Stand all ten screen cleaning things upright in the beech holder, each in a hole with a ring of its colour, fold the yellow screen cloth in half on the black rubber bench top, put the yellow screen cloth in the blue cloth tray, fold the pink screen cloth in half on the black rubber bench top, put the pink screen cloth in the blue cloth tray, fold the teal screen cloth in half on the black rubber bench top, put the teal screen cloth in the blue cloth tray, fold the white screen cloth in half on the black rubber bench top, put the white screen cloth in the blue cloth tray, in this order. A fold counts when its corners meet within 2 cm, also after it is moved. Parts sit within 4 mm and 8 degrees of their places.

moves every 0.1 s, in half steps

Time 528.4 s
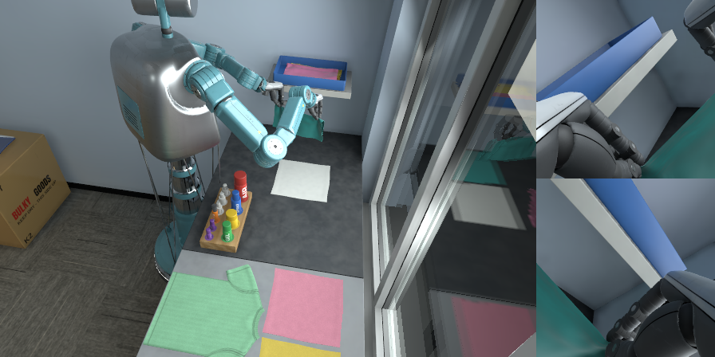C543 R551720586529595511548476584000t515536624i522547624m508547625e499698495 L512719608531595504434525429000t512460624i521454624m502452626e436685647

R500458500e498458501 L500460500e494456499
R500460500e498458501 L500460500e494456499
R500460500e498458501 L500460500e494458499
R500460500e498458501 L500460500e496456500
R500458500e498458501 L500458500e496456500
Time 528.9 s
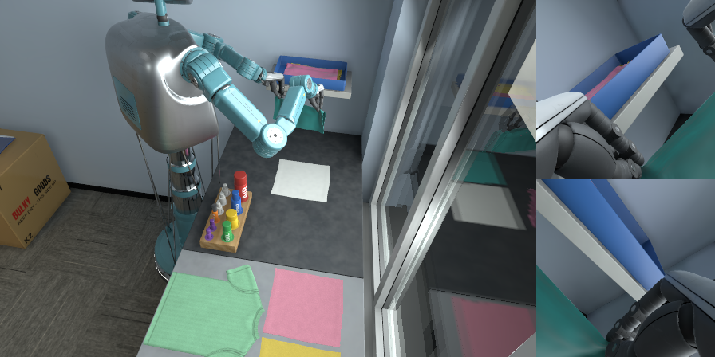C543 R551709586529595511548476584000t515536624i522547624m508547625e498687496 L512709608531595504434525429000t512460624i521454624m502452626e435673646

R500458500e499458503 L498458501e496456500
R500458500e501456502 L500458500e496458500
R502460499e500458500 L500460500e497458499
R502462499e500460500 L500460500498500501500e497460499
R500464500e498460501 L500464500e496460500
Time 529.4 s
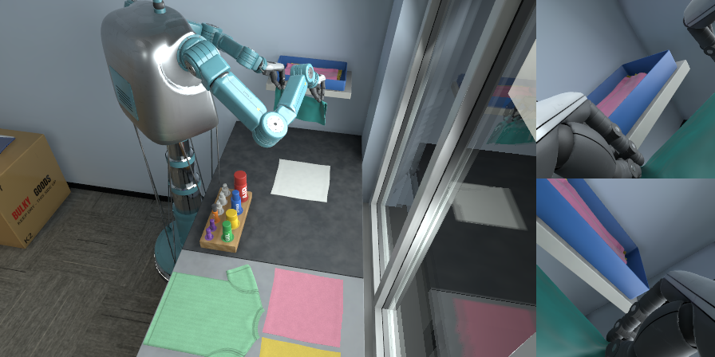C543 R551698586529595511548476584000t515536624i522547624m508547625e498676496 L512698608531595504434524429000t512460624i521454624m502452626e435662646

R500466500e498460501 L500466500e496460500
R500472500e497462502 L500470500e496462498
R500480500498500501500e498470501 L500478500e497470499
R500486500e500480500 L500486500e497482499
R500494500
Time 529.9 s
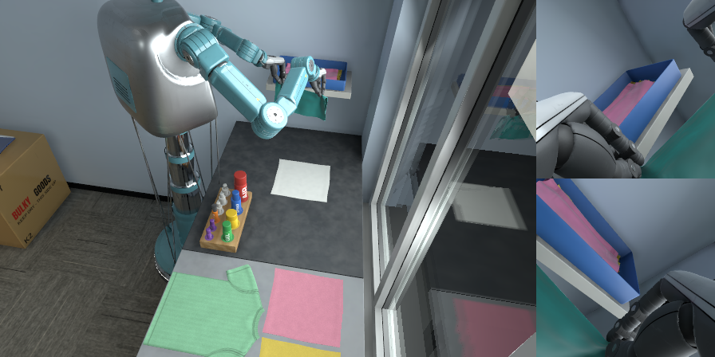C543 R551692586529595510549477584000t515536624i522547624m508547625e498668496 L512692608530595504434524429000t512460624i521454624m502452626e434654645

hold
hold
hold
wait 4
R501498502 L498498501
R501494502 L499494503
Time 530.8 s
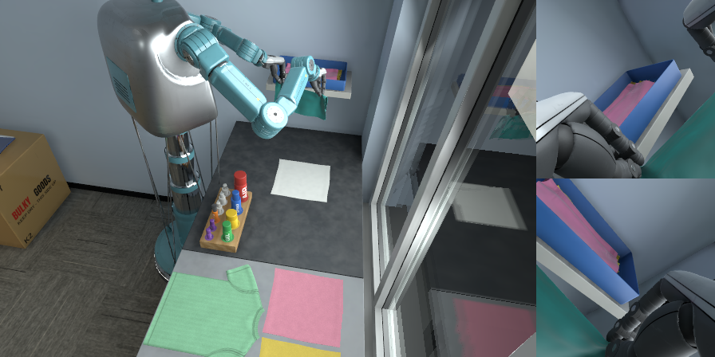C543 R551692586529595510549477584000t515536624i522547624m508547625e498668496 L512692608530595504434524429000t512460624i521454624m502452626e434654645

R502488503 L500488504
R502482506502498499500 L500484504500498500500
R504476510502496499500 L502478506500496500500
R505472511500494500500 L503472508500496500500
R505466516500494500500 L501466509502496499500
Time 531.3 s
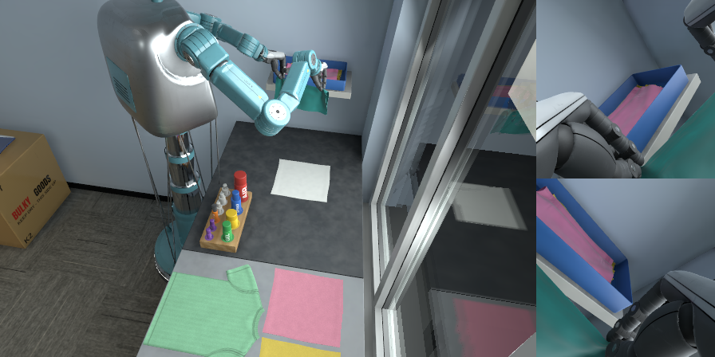C543 R551686589529595511546476586000t515536624i522547624m508547625e500666498 L512687610530595505436524427000t512460624i521454624m502452626e434652646

R505462518500494500500 L502460511501494497500e509472506
R506456520501492497500 L503454512499494498500e512454511
R506450520502492499500 L501450513499492498500e514446510
R507448522502492499500 L502450515499492498500e511446510
R506450525500492500500 L502452515500492500500e510446508
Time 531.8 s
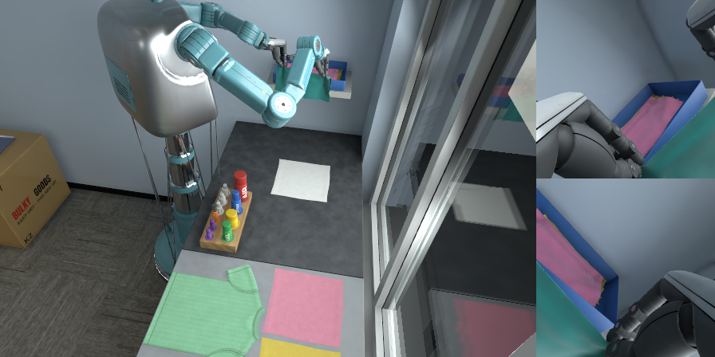C543 R553674594529595514540475588000t515536624i522547624m508547625e505663503 L513674613532595506441525423000t512460624i521454624m502452625e437641648

R508454528499492498500 L503454517502492499500e507446507
R508460531502492499500 L505460518501492497500e504448510
R511466536502492499500 L505466523499494498500e500458512
R511474540502490499500 L504474526500494500500e499468510
R514480548501492497500 L507480529499492498500
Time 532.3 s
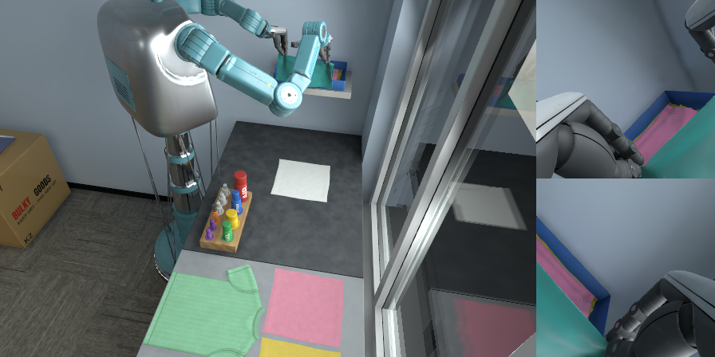C543 R555666602528594516533474591000t515536624i522546624m508547625e510659514 L513666618532594508446526420000t512460624i521454624m502452625e438629651

R513488551501492497500 L506486532501492497500
R514490552501492497500 L507488533501492497500
R514490552502492499500 L507490533499492498500
R514490548502492499500 L507492529499492498500
R512492545502494499500 L505492527502494499500
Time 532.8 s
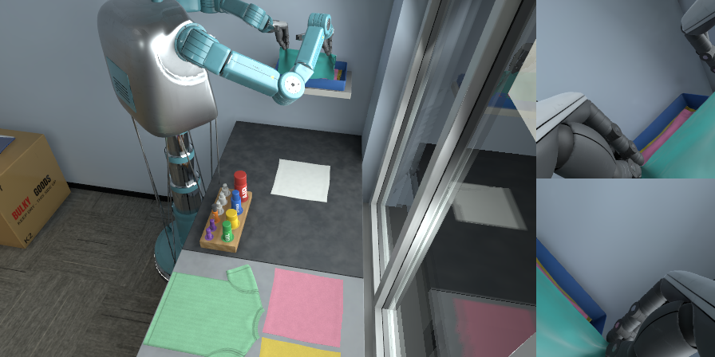C543 R558663617528594519526473593000t515536624i522546624m508547625e513657527 L515663627534594511453526416000t512460624i521454624m502452625e436628654

R510492539501494497500 L505492523502494499500
R509494532 L503494519
R508494523502496499500 L502496515499496498500
R507496519 L501496513
R504496514500498500500 L501498509500498500500
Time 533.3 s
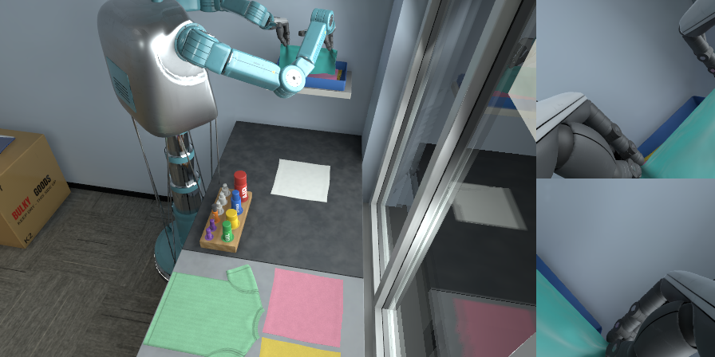C543 R560661625528594521522473594000t515536624i522546624m508547625e513655535 L516661632534593512456527414000t512460624i521454624m502452626e436627655

R503498508 L500498504
hold
hold
hold
hold
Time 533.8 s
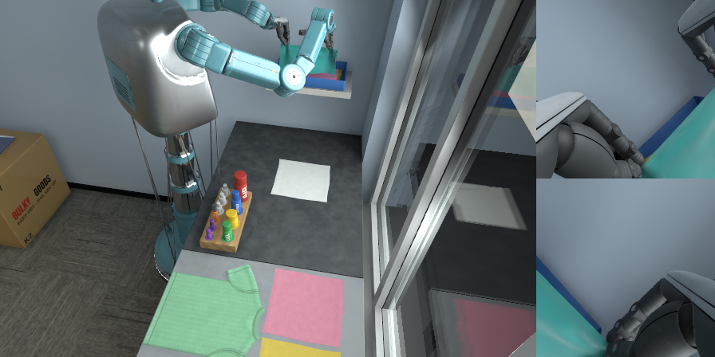C543 R560661625528594520522473594000t515536624i522546624m508547625e514654536 L516661632534593512456527414000t512460624i521454624m502452626e436627656

hold
B506505496
B517512490
B524517485
B522515487
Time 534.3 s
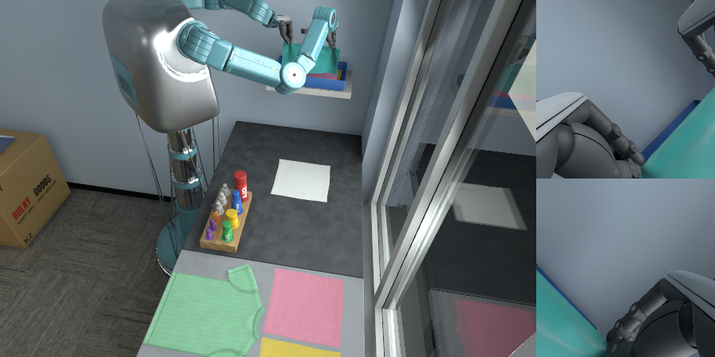C543 R564661629529594520525473593000t515536624i522546624m508547625e515654540 L520661637534593511454527416000t512460624i521454624m502452626e440627662

B512508493
hold
hold
hold
hold
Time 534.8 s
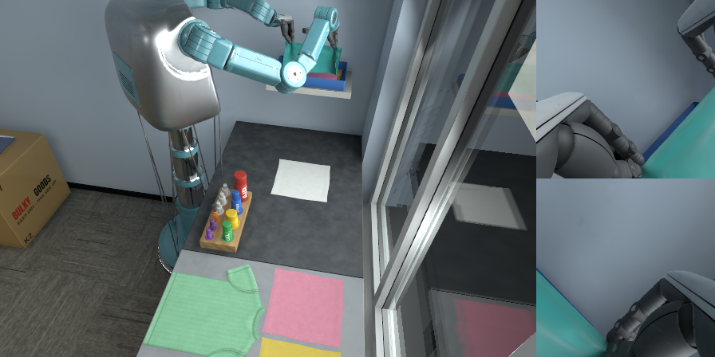C543 R565661629529594520526473593000t515536624i522546624m508547625e515654542 L521661638534593511453527416000t512460624i521454624m502452626e442627665

hold
hold
hold
hold
hold
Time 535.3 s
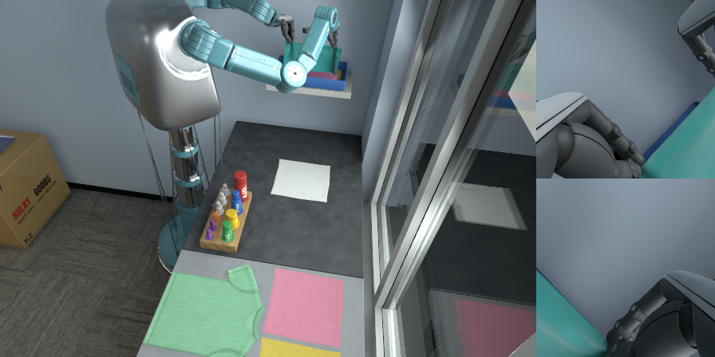C543 R565661629529594519526473593000t515536624i522546624m508547625e515654542 L521661638534593511453527416000t512460624i521454624m502452626e442627665

hold
R500500500
hold
hold
hold
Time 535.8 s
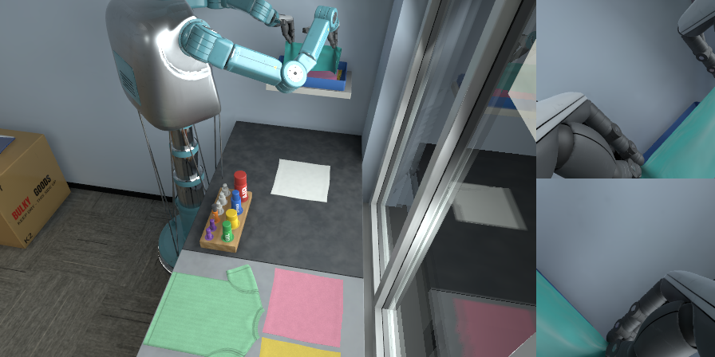C543 R565661629529594519526473593000t515536624i522546624m508547625e515654542 L521661638534593511453527416000t512460624i521454624m502452626e442627665

hold
hold
hold
hold
hold
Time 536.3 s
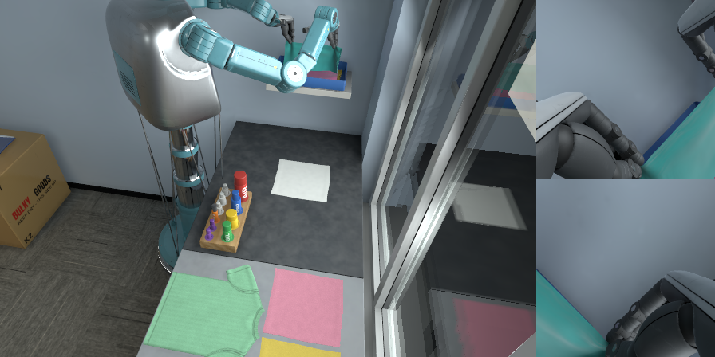C543 R565661629529594519526473593000t515536624i522546624m508547625e515654542 L521661638534593511453527416000t512460624i521454624m502452626e442627665

hold
hold
hold
hold
L500500500
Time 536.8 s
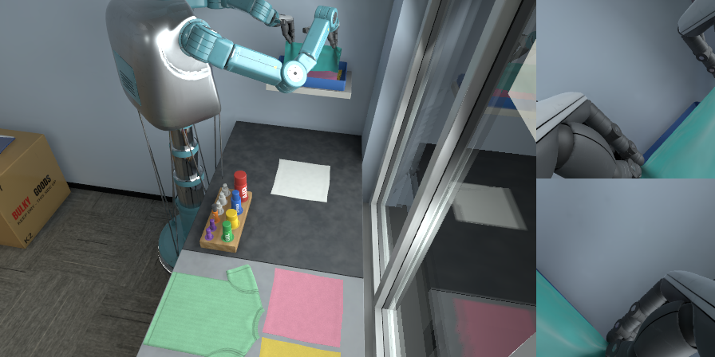C543 R565661630529594519526473593000t515536624i522546624m508547625e515654542 L521661638534593511453527416000t512460624i521454624m502452626e442627665

hold
hold
hold
hold
hold
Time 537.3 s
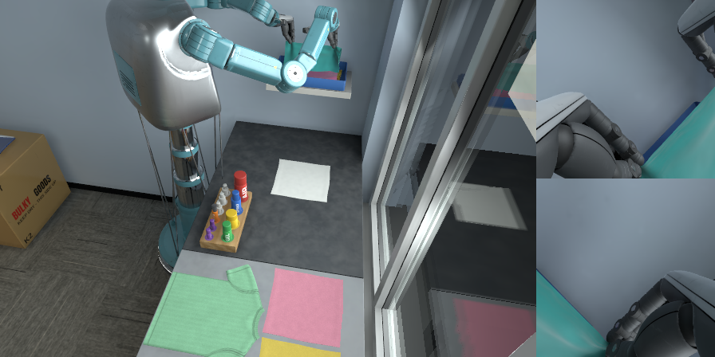C543 R565661630529594519526473593000t515536624i522546624m508547625e515654542 L521661638534593511453527416000t512460624i521454624m502452626e442627665

hold
hold
hold
hold
hold
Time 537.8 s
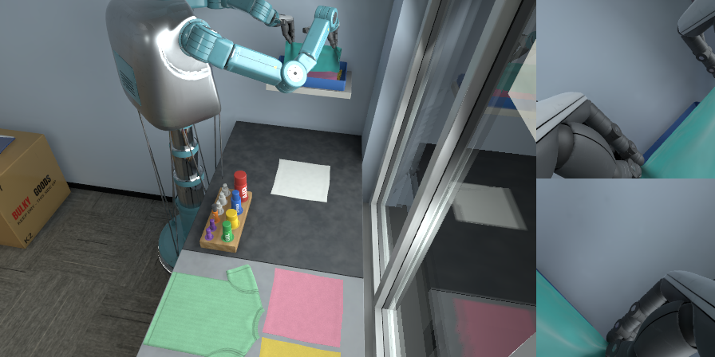C543 R565661630529594519526473593000t515536624i522546624m508547625e515654542 L521661638534593511453527416000t512460624i521454624m502452626e442627665

R500502500 L500502500
R500506500 L500504500e500494500
R501510497 L499510498e500496500
R501514497 L499514498
R501520497 L500520496
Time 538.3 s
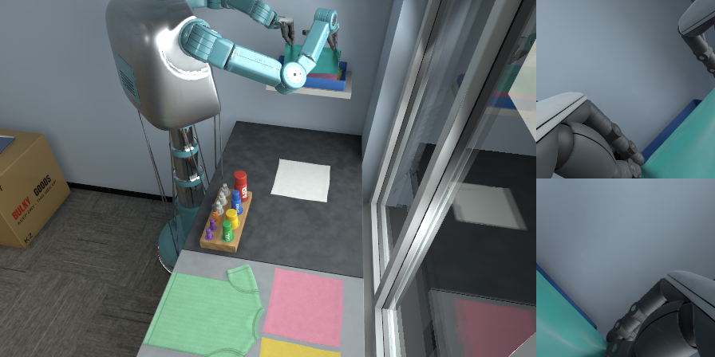C543 R565663629529594519526473593000t515536624i522546624m508547625e515655542 L521664638534593511453527416000t512460624i521454624m502452626e442627665

R500524496 L500524496
R500528496 L500528496
R500530496 L500528496
R500530496 L500530496
R501532497499498498500 L499530498500498500500
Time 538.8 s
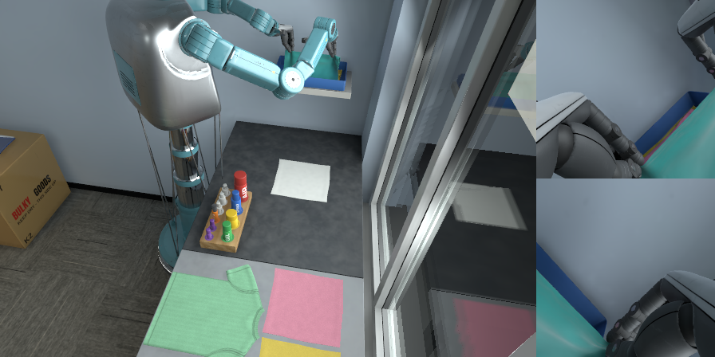C543 R565670628529594519526473593000t515536624i522546624m508547625e513659539 L521670637534593511453527416000t512460624i521454624m502452626e442631664

R501532502 L498530501e501510497
R500532504 L500530504
R501530509 L501530509
R503526512 L501528513
R503526517 L503526517502500499500
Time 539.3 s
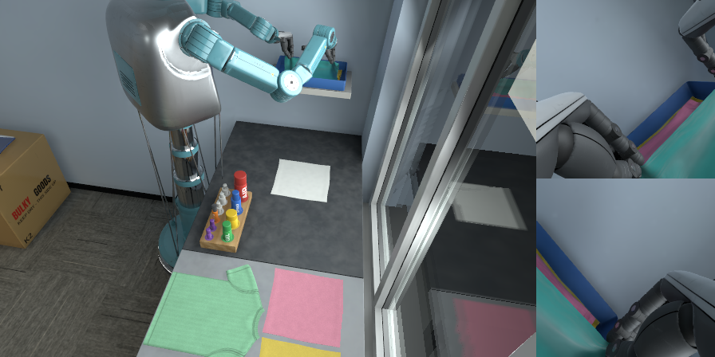C543 R565678630529594519525473593000t515536624i522546624m508547625e512662540 L521678638534593511454527416000t512460624i521454624m502452626e442635664

R505524518503500501500 L505524518
R506524520 L504522521502500499500e492520510
R505520523503500498500 L505520523503500501500e491526508
R504518526 L505520523504500502500e492532503
R505520523502498499500 L506518525506498501500
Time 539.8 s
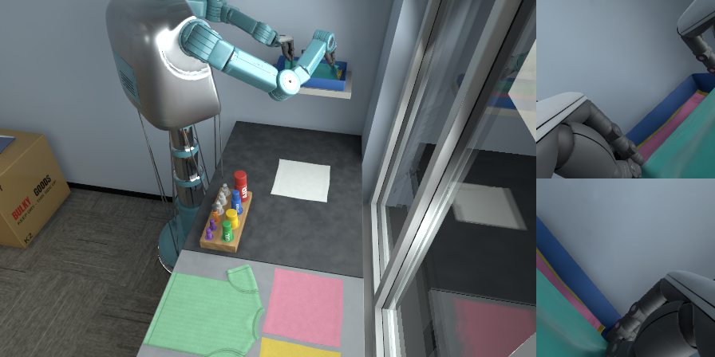C543 R566684636530593521524471593000t515536624i522546624m508547625e510664545 L523684645534593514454529416000t512460624i521454624m502452626e440641665

R506518525503498498500 L506518525
R506518525 L506518525504500500500
R504516526504500500500 L503518524506500501500
R506516525504500500500 L504516526506500501500e493514504
R506516525503498498500 L505516527504498500500e492522503
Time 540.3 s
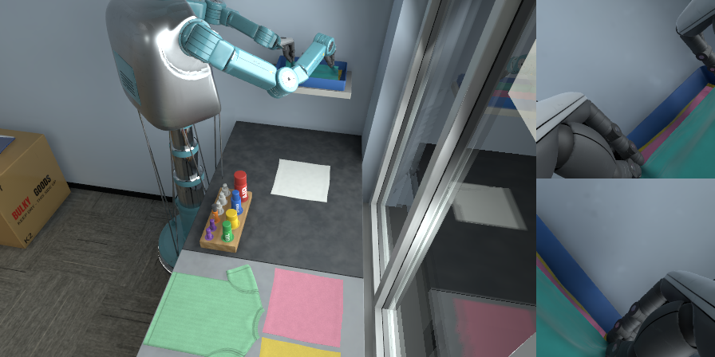C543 R567688642530592524524468592000t515536624i522546624m508547625e509664550 L524688651533593517454532417000t512460624i521454624m502452626e438644666

R506516525505498497500 L504516526504498500500e492520503
R504518526 L506516525506500498500
R506518525503500498500 L506518525507500500500
R506518525505500497500 L505520523507500500500
R506518525506498498500 L505518523
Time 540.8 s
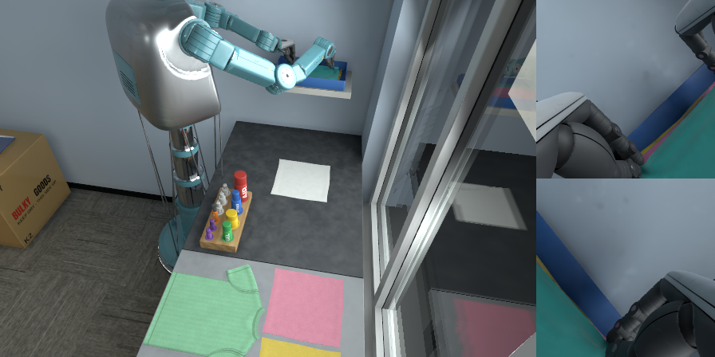C543 R569693650532590528522464591000t515536624i522546624m508547625e507664556 L525693658533592523455537419000t512460624i521454624m502452626e437647666

R505518523504498500500 L505516523504498500500
R506516520503500498500 L504516521506498501500
R503514517503500498500 L502514515504500500500e496518498
R503510512503500498500 L503510512504500500500e493520497
R501506509 L501508509
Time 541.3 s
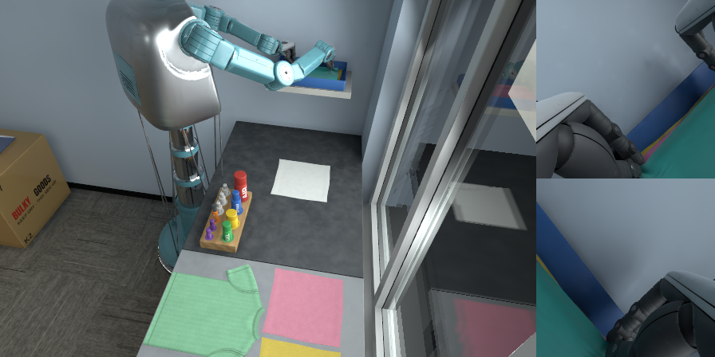C543 R570697654533589531521461590000t515536624i522546624m508547625e506663562 L526697663533591527455540420000t512460624i521454624m502452626e436651666

R502504506 L500504504
hold
L501500502
hold
hold
hold
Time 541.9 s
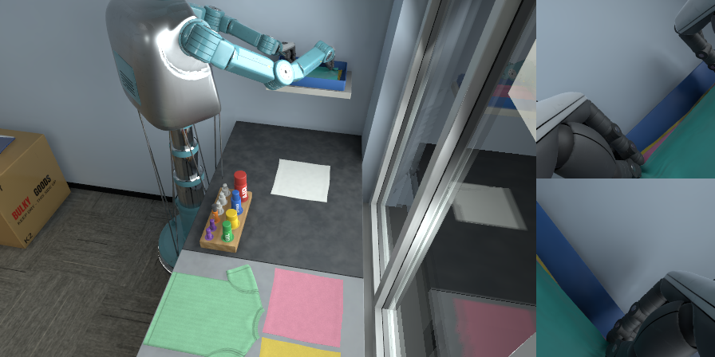C543 R570697655533589531521461590000t515536624i522546624m508547625e506663563 L526697663533591527455540420000t512460624i521454624m502452626e436651666

Rt503526489i497487493m497492495 L499498498t506478490i498514493m503508495
R501498497t502514495i499501500m497501498 L498498497t504490496i499503498m502500498
R500498496t501501499i500511501m498512501 L498498497t503504500i500489502m501490500
R500498496t500495500i500514501m500513500 L500498496t503509501i500485502m500490499
R498498497t500492501i499516501m501514501 Lt504511501i500483501m500488499
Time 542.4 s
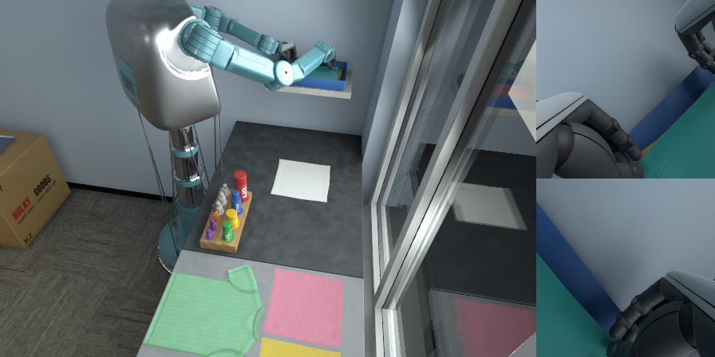C543 R570697654533589531521461590007t515536624i522557625m504557625e506663562 L526697663533591527455540420006t515464624i521443626m504443625e436651666

R498498497t500493501i499509500m500508500 L501498497t502508501i500490500m500492500
Ri499503500 L499498498t500503500i500497499m500496500
Rt501500500m500501500 Lm500500501
Rt500501500i500499500
Lt500499500
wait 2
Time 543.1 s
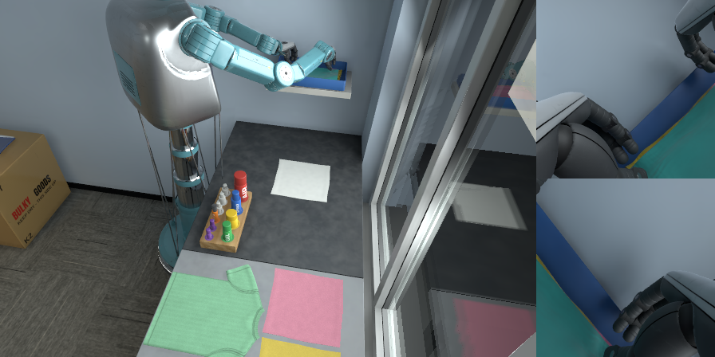C543 R570697654533589531521461590016t515532624i521563626m504563625e506664561 L526697662533591527455540420016t515469624i521437625m504438626e436651666

R500496500 L500498500
R499494498 L500494500
R501488497 L501488497
R500484496 L500482496
R500474496 L498476494
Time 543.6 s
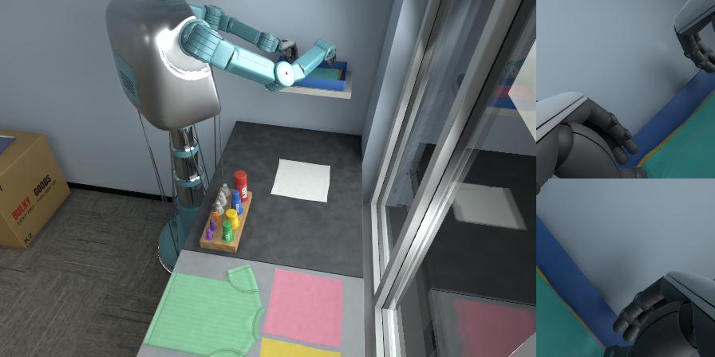C543 R570694653533589531521461590016t515532624i521563626m504563625e506664560 L526694662533591527455540420016t515469624i521437625m504438626e436650666

R498472494 L498472494
R499470487 L495470489
R496472479498500501500 L491472482497502499500
R495478470495502503500 L485480472493504500500
R494486461493504504500 L478486465491504501500
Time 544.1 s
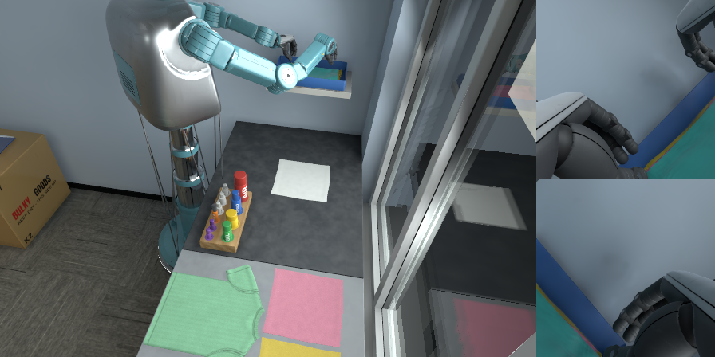C543 R569687648532590529522463590016t515532624i521563626m504563625e508663555 L524687657533591523454537420016t515469624i521437625m504438626e436648668

R495490458493504504500 L475490461491502501500e497496507
R495492458494504502500 L478492462493502500500
R495492463494504502500 L481494467493504500500
R497494469 L484494470493504500500
R495494477497502502500 L486496478494502502500
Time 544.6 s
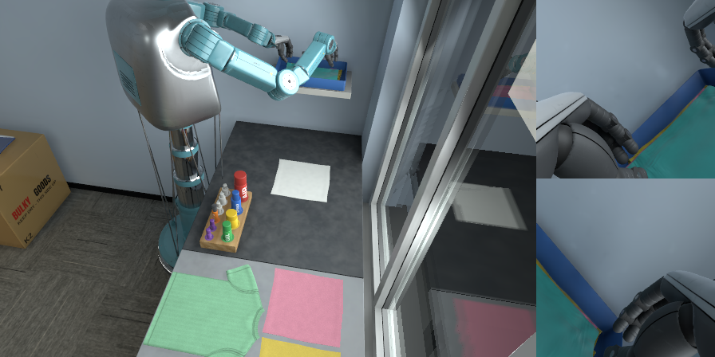C543 R568685638531592524526468591016t515532624i521563626m504563625e509665547 L519685647534592516452532419016t515469624i521437625m504438626e436648669

R497498483497502502500 L489498483
R500498488 L494498487498502501500
R499498491498500501500 L497498492497502499500
L498498497
R500500500
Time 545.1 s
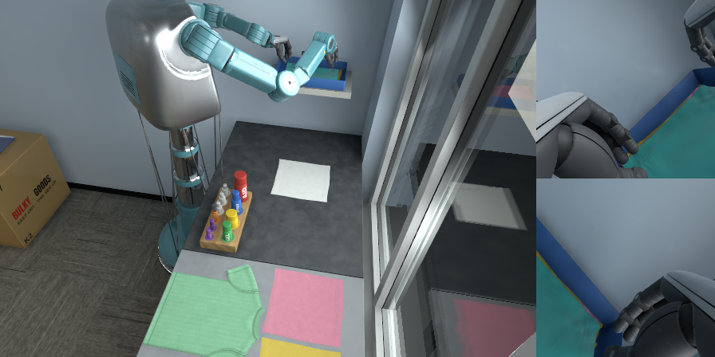C543 R567684635531593522527469591016t515532624i521563626m504563625e510665544 L517685645534593514451531418016t515469624i521437625m504438626e436649669

hold
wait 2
B499499497
B496495487
B491491472
B486486458
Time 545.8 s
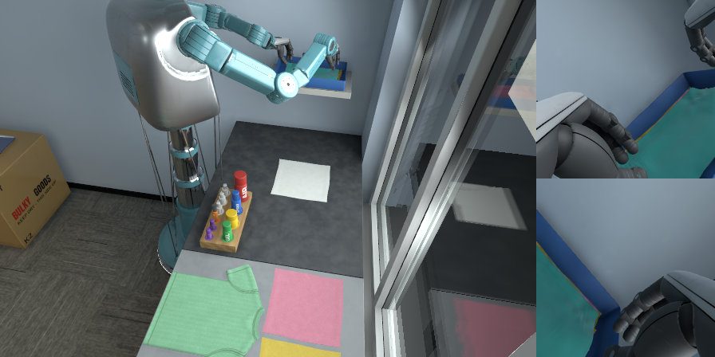C543 R569685627532593520530470590016t515532624i521563626m504563625e508664538 L520685639535593512448530420016t515469624i521437625m504438626e439649665

B482483447
B479480438
B477478432
B476477428
B476477428
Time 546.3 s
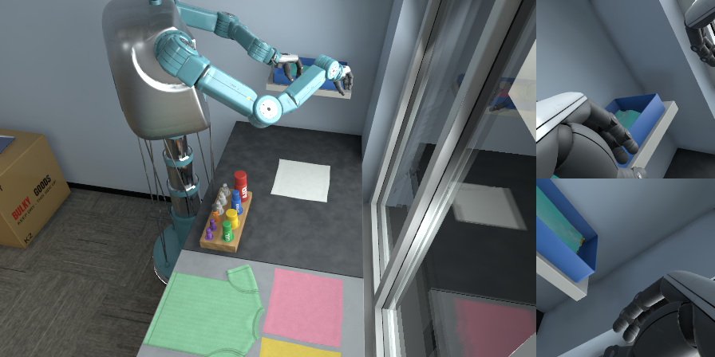C543 R572685570536593513551470580016t515532624i521563626m504563625e491664499 L526685593537593504430530435016t515469624i521437625m504438626e454649638

B477478431
B479480437
B481483446
B485486457
B490490469
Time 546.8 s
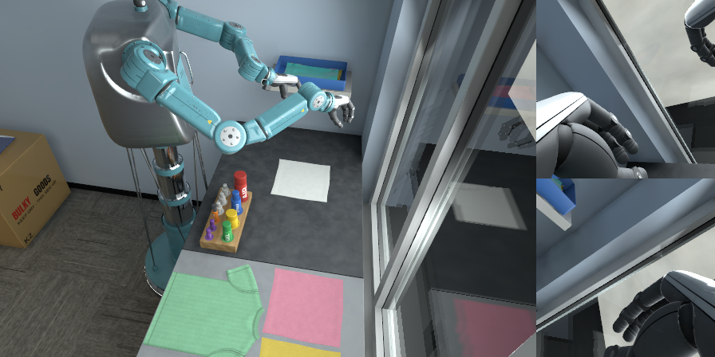C543 R563685521537593505567469568016t515532624i521563626m504563625e467665467 L523685553537593497418531451016t515469624i521437625m504438626e462649611

L502502503500500500500 B495495483
hold
hold
hold
hold
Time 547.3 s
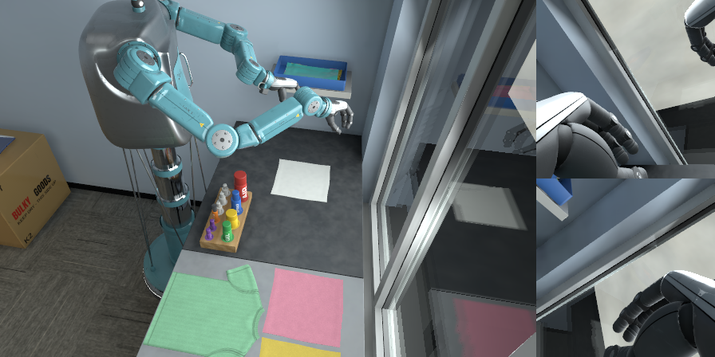C543 R560685512538593503570470565016t515532624i521563626m504563625e464665463 L521685546537593495416531455016t515469624i521437625m504438626e463649608

hold
hold
hold
hold
hold
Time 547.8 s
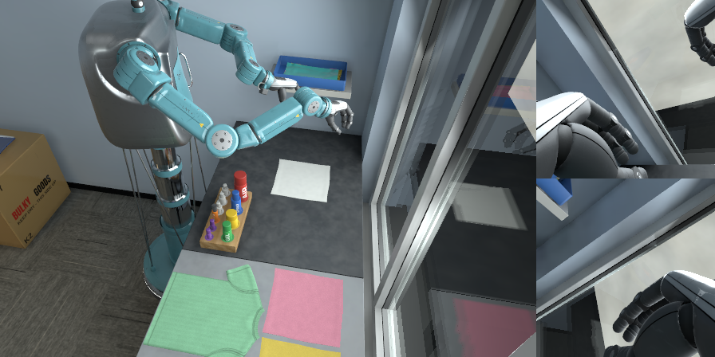C543 R560685512538593503570470565016t515532624i521563626m504563625e464664463 L521685546537593495416531455016t515469624i521437625m504438626e463649608

hold
R498502501t500494500i500505500m500505500 L501502502t500506500i500494500m500494499
R499506506501502502500t500491500i500508500m500509500 L504506507501502502500t500509500i500491500m500491499
R495512510502506503500t500491500i500508500m500508500 L507512512502504503500m500492500
R492516514500508504500 L511516517502506503500
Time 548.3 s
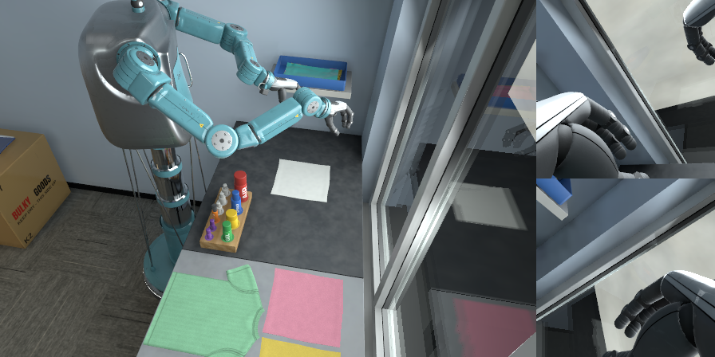C543 R559686513537593503571470563030t515525624i521569626m504570625e463665464 L522686547536593495415530456030t515476624i521430625m504430625e463649609

R490522518500510504500 L513522525500510504500
R486528523502512506500 L516528530502512506500
R483534530502514511500 L522534538504514510500
R483538532502516511500 L527540542505516508500
R482544535502518511500 L528542544505516508500
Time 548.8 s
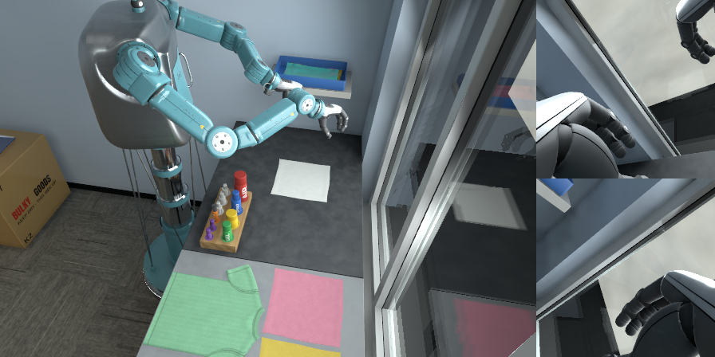C543 R555694519530595500580475554034t515522624i521571626m504571625e462670469 L526694555529596494409526467033t515477624i521429625m504429625e462651618

R481546538502518511500 L527544547505518511500
R480544539503518512500 L527544547505518511500e494496539
R481544538505520511500 L530544547505518511500
R480546536505520511500 L530544547504518510500
R480548536503520512500 L528546548504518510500
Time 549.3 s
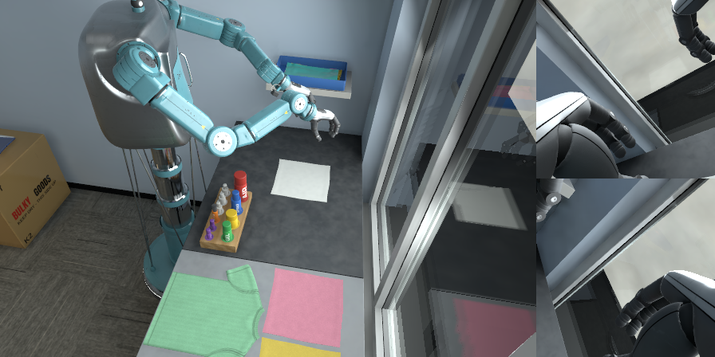C543 R549706529520598499590482539034t515522624i521571626m504571625e459675478 L533706568518598494403517483033t515477624i521428625m504429625e460651627

R480544536502518511500 L527544547505518511500
R479544537502518511500 L529544546506518510500
R480546536503520512500 L529544546506518510500
R480544536503520512500 L529544546504518510500
R482542535502518511500 L529542546504516510500
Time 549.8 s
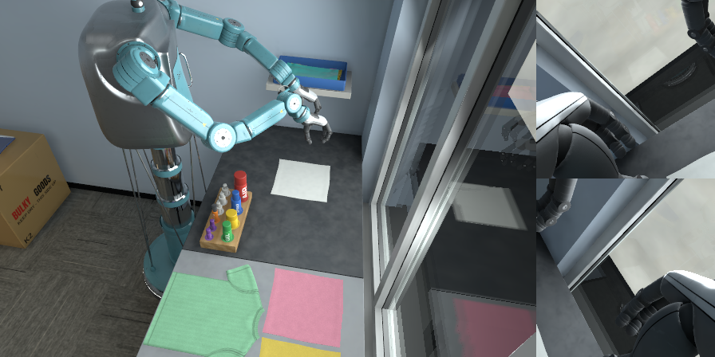C543 R543718538509600499597492522034t515522624i521571626m504571625e457679490 L540718580508600497400508500033t515477624i521428625m504429625e459652629

R481542533502518511500 L525542543504516510500
R483538530502516511500 L522538535505516508500
R486532526503512508500 L519532530504514507500
R488524519502510506500 L516524525503510505500
R491520515500508504500 L513518520502508503500
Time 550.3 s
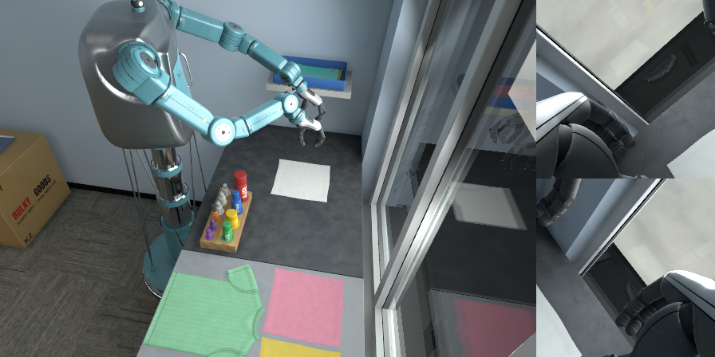C543 R539727545500600500600500509034t515522624i521571626m504571625e456679498 L545727590500600499401500513033t515477624i521428625m504429625e459654624

R495514510501506502500 L509512514
R497508507501504502500 L505508508501502502500
L502504503
hold
hold
hold
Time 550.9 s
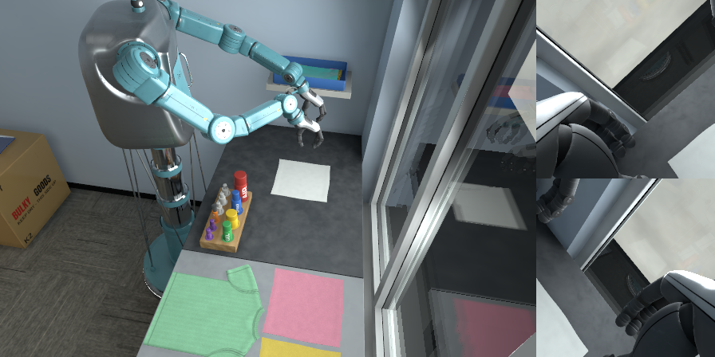C543 R538729547499600500600501505034t515522624i521571626m504571625e456679500 L546729592499600500401499515033t515477624i521428625m504429625e460654621

hold
R500500500 Le496512498
Le493520497
Le492524495
Le491524494
